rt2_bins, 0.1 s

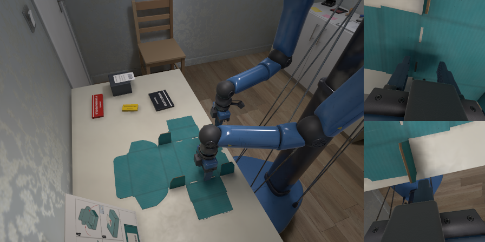R 329 -132 37, 0 0 -100, 4 -100 0, 0. L 475 92 44, -1 0 -100, 3 -100 0, 56. Base. Camera 686 506 825, -18 -66 -73, -97 25 1

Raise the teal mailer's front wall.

0 128 129 128 128 128 128 255 129 111 127 128 128 127 25 128 128 128
